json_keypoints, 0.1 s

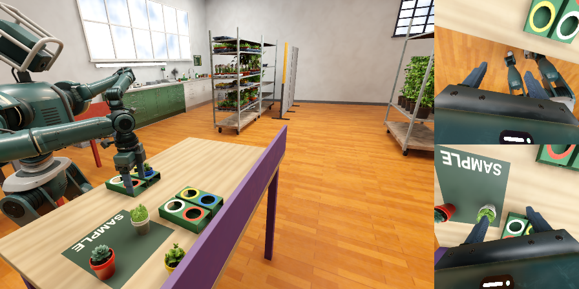R 508 -299 146, 1 3 -100, 11 99 3, 80. L 316 120 178, 0 0 -100, -48 -87 0, 80. Base. Camera 765 -913 501, 3 93 -36, 100 -5 -4
{"right": {"points": [506.7, -302.8, 265.9, 502.2, -349.2, 144.5, 513.2, -249.7, 147.4]}, "left": {"points": [315.8, 120.6, 297.7, 291.7, 76.3, 177.9, 340.2, 163.8, 177.5]}, "base": [0.0, 0.0, 0.000]}

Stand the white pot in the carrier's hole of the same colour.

{"right": {"points": [515.9, -349.8, 257.3, 509.1, -396.2, 136.0, 524.1, -297.2, 138.6]}, "left": {"points": [316.0, 120.8, 297.8, 291.9, 76.6, 177.9, 340.4, 164.0, 177.6]}, "base": [0.0, 0.1, 0.000]}
